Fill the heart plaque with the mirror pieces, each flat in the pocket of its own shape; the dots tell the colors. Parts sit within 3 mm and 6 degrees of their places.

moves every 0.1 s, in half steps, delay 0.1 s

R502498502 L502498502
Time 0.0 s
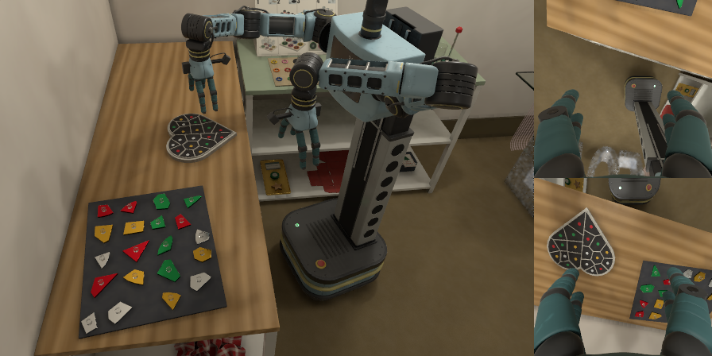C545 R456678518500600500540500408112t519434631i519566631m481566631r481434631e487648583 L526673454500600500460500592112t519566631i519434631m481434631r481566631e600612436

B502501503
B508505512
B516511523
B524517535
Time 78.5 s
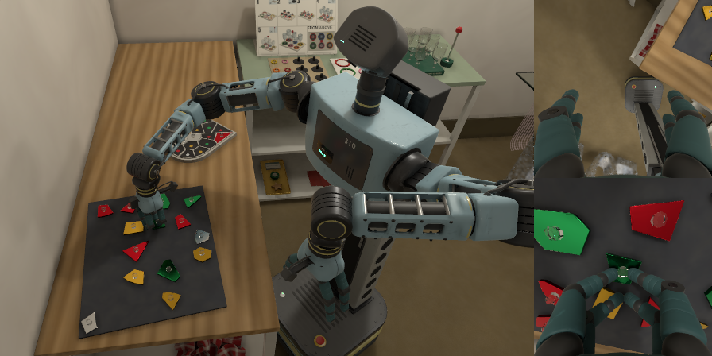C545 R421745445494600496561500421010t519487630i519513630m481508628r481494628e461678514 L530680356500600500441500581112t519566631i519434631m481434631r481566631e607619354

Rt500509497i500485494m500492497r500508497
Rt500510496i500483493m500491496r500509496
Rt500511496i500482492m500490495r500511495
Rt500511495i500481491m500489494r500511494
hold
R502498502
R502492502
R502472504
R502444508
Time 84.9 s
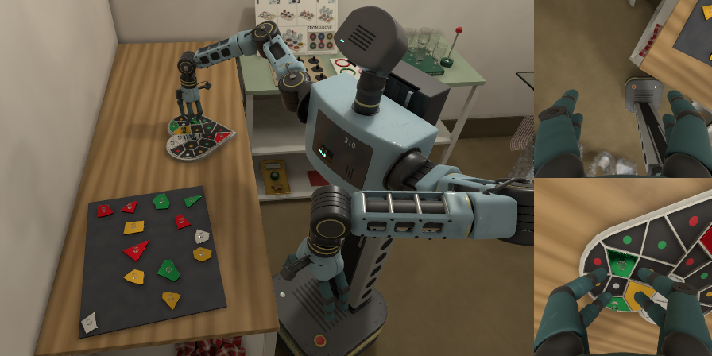C545 R432736573494600496558500418040t519472631i519528631m481526631r481474630e507653568 L530680356500600500441500581112t519566631i519434631m481434631r481566631e607619354

R509480402500494500500m500502500e508496502
R511486372500494500500r500499500e500498500
R510490352498492500500
R510494342498492500500
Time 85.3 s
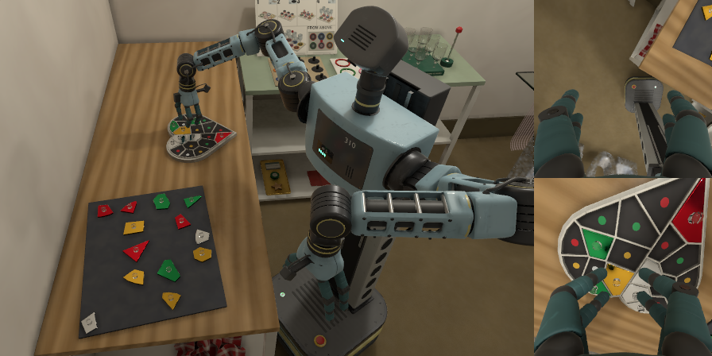C545 R433733559494600496560501420040t519472631i519528631m481528631r481472631e508652568 L530680356500600500441500581112t519566631i519434631m481434631r481566631e607619354

R513496336498492500500
R513496334498492500500
R513496334498492498500
R513496336498492498500
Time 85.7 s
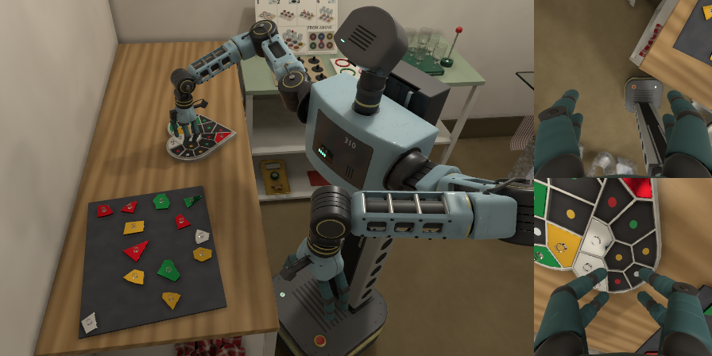C545 R434733532494600496564501423040t519472631i519528631m481528631r481472631e502653566 L530680356500600500441500581112t519566631i519434631m481434631r481566631e607619354

R513498336498492500500
R513498336498492500500
R513498336498492500500
R513498336498490500500
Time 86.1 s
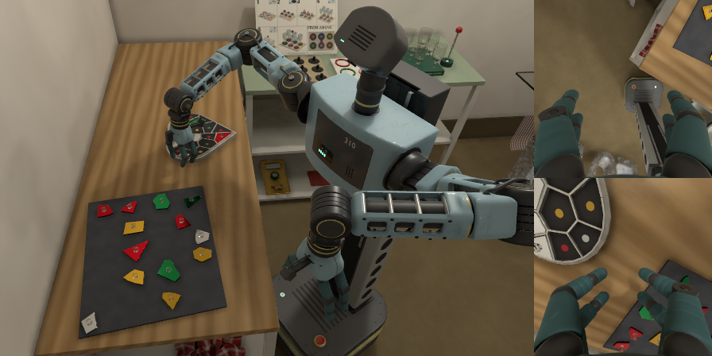C545 R436732503495600496567500426040t519472631i519528631m481528631r481472631e489658560 L530680356500600500441500581112t519566631i519434631m481434631r481566631e607619354

R513498336498490502500
R513500336498492502500e415546397
R512514340498492502500e422542386
R512528350500492500500
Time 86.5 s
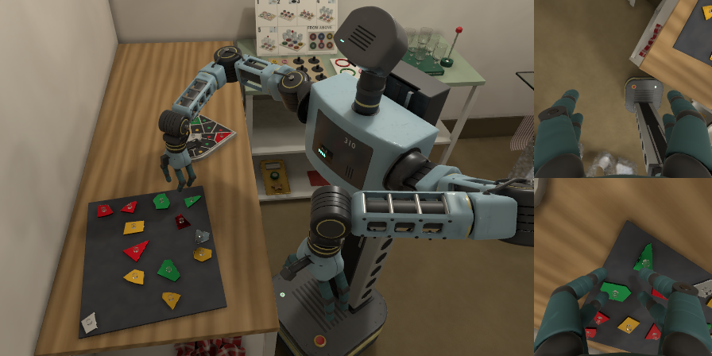C545 R438733471495600495571500430040t519472631i519528631m481528631r481472631e470669540 L530680356500600500441500581112t519566631i519434631m481434631r481566631e607619354

R511534372
R509530400498496502500
R505524436498496502500
R504518466
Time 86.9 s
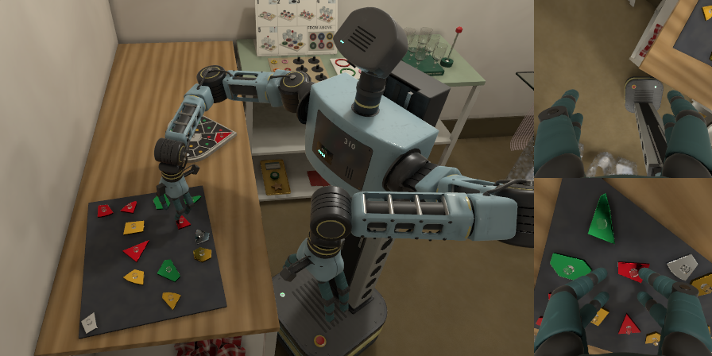C545 R439738450496600496574500432040t519472631i519528631m481528631r481472631e463674524 L530680356500600500441500581112t519566631i519434631m481434631r481566631e607620354

R503514486
R502510496
hold
hold
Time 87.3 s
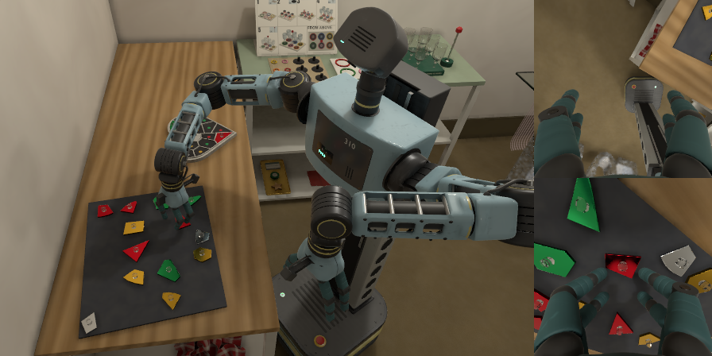C545 R439740446495600495574500433040t519472631i519528631m481528631r481472631e462675522 L530680356500600500441500581112t519566631i519434631m481434631r481566631e607620354

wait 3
R500500502
hold
R500500504
hold
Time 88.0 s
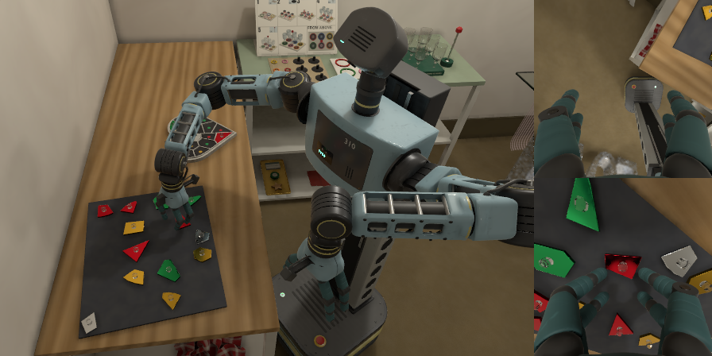C545 R439741447495600495574500433040t519472631i519528631m481528631r481472631e462675522 L530680356500600500441500581112t519566631i519434631m481434631r481566631e607620354

hold
hold
R502512500t500506499i500495500m500495500r500506500
R502526500t500513499i500489500m500489500r500512500
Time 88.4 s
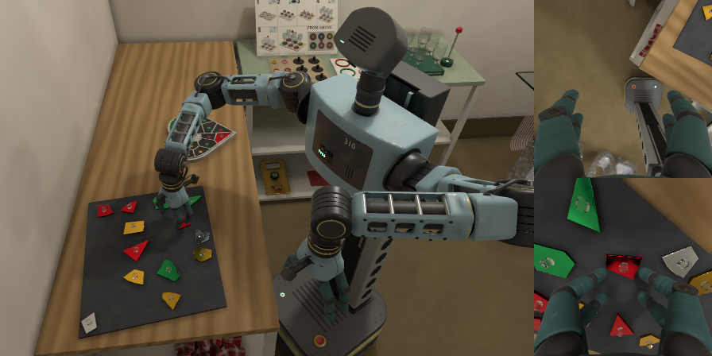C545 R439741447495600495574500433038t519473631i519527631m481528631r481473631e462675523 L530680356500600500441500581112t519566631i519434631m481434631r481566631e607620354

R502526500t500512500i500489500m500489500
R502516502t500511500i500489500m500489500r500512500
R502506502t500504500i500490500m500490500r500505500
Rt500505500i500496500m500496500r500505500
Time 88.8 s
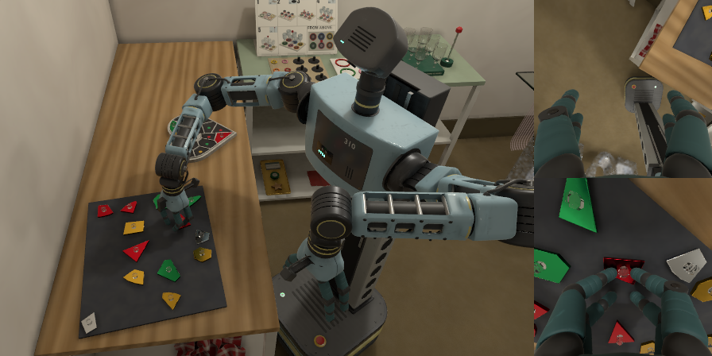C545 R439745447495600495574500433012t519486631i519515631m481515631r481486631e463677522 L530680356500600500441500581112t519566631i519434631m481434631r481566631e607620354

Rt499500500i500501500m500496500r500504500
Rt500505498i500494498m500495498r500507498
Rt500509496i500486494m500488494r500512494
Rt500512494i500481491m500484491r500516491
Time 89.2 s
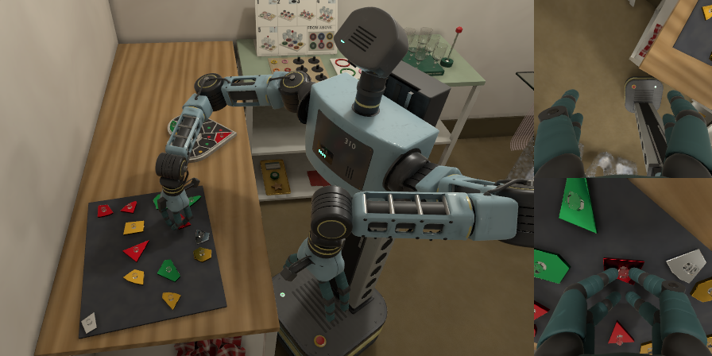C545 R439745447495600495574500433011t519487631i519514631m481510630r481491630e463677522 L530680356500600500441500581112t519566631i519434631m481434631r481566631e607620354

Ri500482492m500488493r500512493
Rt500512495i500482492m500489495r500511495
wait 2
R502494502
R502484502
R502460506
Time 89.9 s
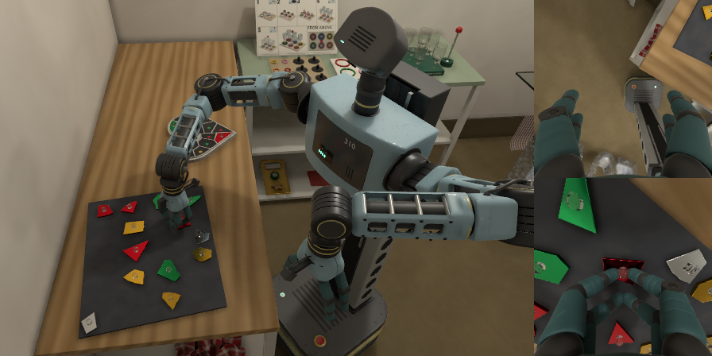C545 R439744447495600495574500433009t519488630i519513630m481506628r481495628e463676522 L530680356500600500441500581112t519566631i519434631m481434631r481566631e607620354

R503440514500496500500
R506432536500490500500
R509434565500482500500
R513444601500472500500
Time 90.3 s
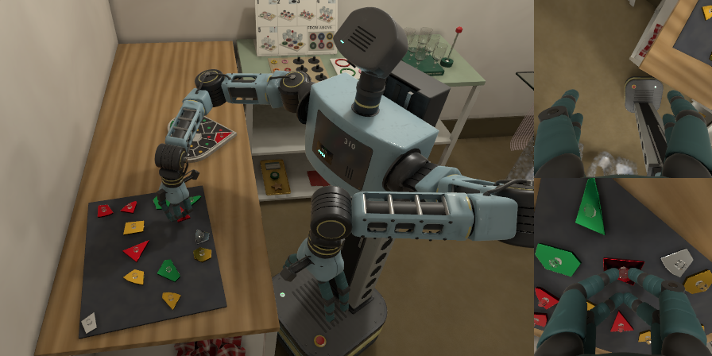C545 R439736449495600495576500435009t519488630i519513630m481506628r481495628e463674526 L530680356500600500441500581112t519566631i519434631m481434631r481566631e607620354

R519452631500464500500
R522462653500458498500
R523472665502456498500
R523482669502454498500
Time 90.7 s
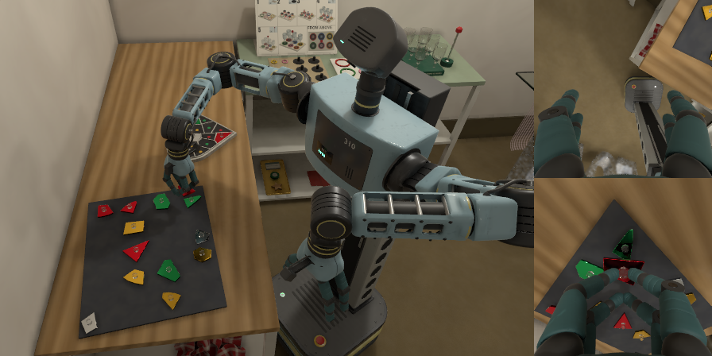C545 R442727473496600493588500453009t519488630i519513630m481506628r481495628e477664550 L530680356500600500441500581112t519566631i519434631m481434631r481566631e607620354

R525490672502454498500
R525498672502454498500e624452581
R525506672502452500500e627454565
R525514672502452500500e620464548
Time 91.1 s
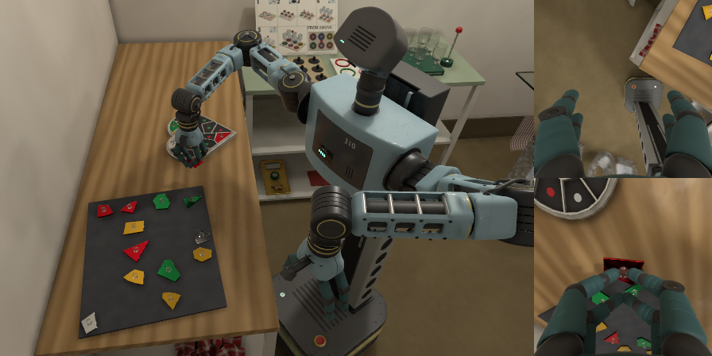C545 R446726502498600493598500479009t519488630i519513630m481506628r481495628e498655565 L530680356500600500441500581112t519566631i519434631m481434631r481566631e607619354

R525522672502454500500
R525530668502456498500
R524538659502458500500
R521542637502464500500
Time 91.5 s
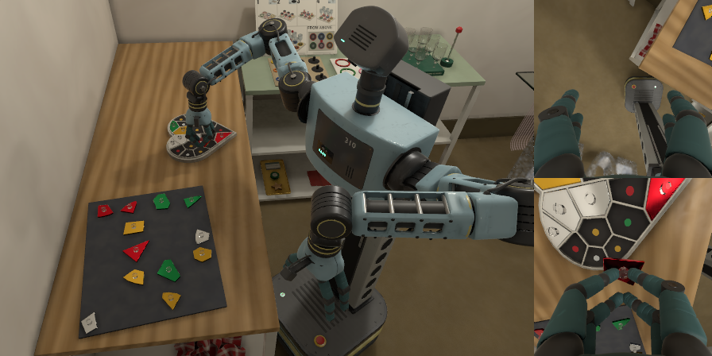C545 R450729528500600492600500503009t519488630i519513630m481506628r481495628e512651569 L530680356500600500441500581112t519566631i519434631m481434631r481566631e607619354

R518542609502470500500
R512536571502480500500
R508528540e506510502
R503518518e504508502
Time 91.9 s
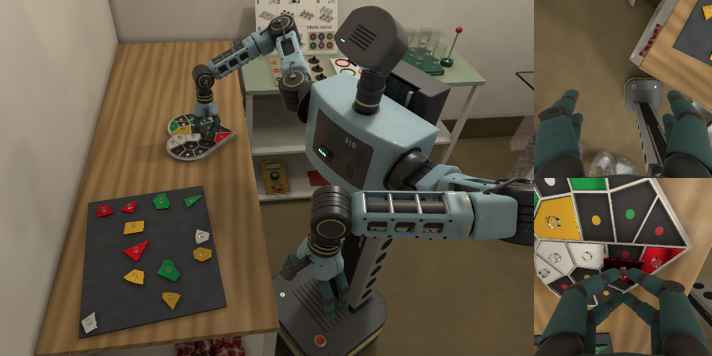C545 R452737548502600492597500522009t519488630i519513630m481506628r481495628e519649570 L530680356500600500441500581112t519566631i519434631m481434631r481566631e607619354

R502510506
hold
hold
hold
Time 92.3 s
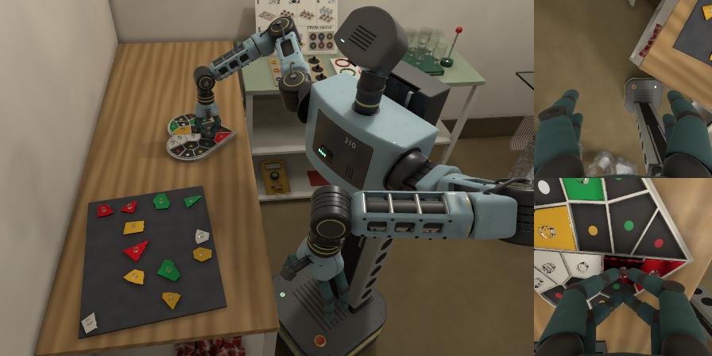C545 R453739550502600493597500524009t519488630i519513630m481506628r481495628e519651570 L530680356500600500441500581112t519566631i519434631m481434631r481566631e607619354

hold
hold
R502498498
hold
R504498498
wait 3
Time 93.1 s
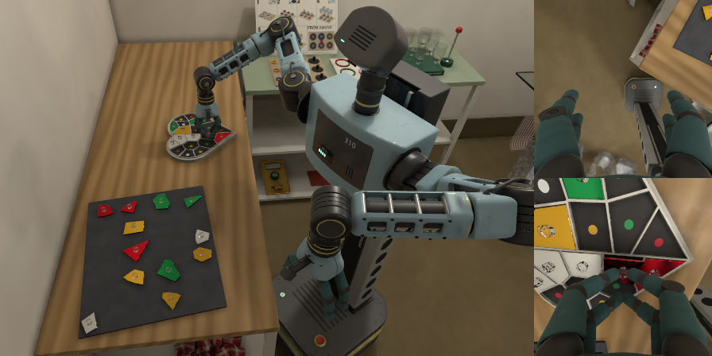C545 R453739550502600493597500524009t519488630i519513630m481506628r481495628e519650570 L530680356500600500441500581112t519566631i519434631m481434631r481566631e607619354

R502504500500496500500
R502510500500494500500
R502512500500494500500
R502512500
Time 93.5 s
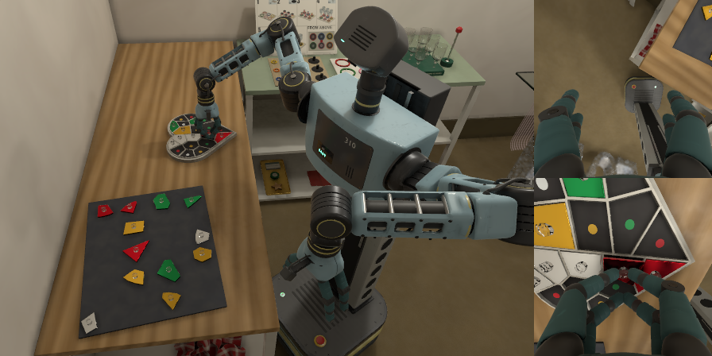C545 R453741550502600493597500526009t519488630i519513630m481506628r481495628e518651570 L530680356500600500441500581112t519566631i519434631m481434631r481566631e607619354

R502512502
R502510502
R502506500
hold
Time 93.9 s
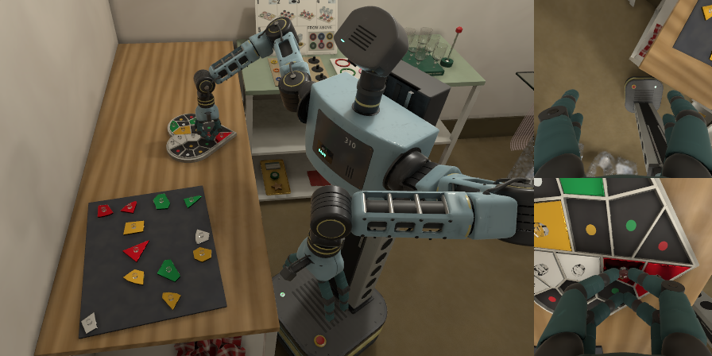C545 R453742550502600493596500527009t519488630i519513630m481506628r481495628e517651570 L530680356500600500441500581112t519566631i519434631m481434631r481566631e607619354

hold
Rt500506498i499490496m500494497r500506497
R502496500t500501500i500501500m500500499r500500499
R502494500t500498500i500502500m500502500r500498500
R502488500t500496500i500504500m500504500r500496500
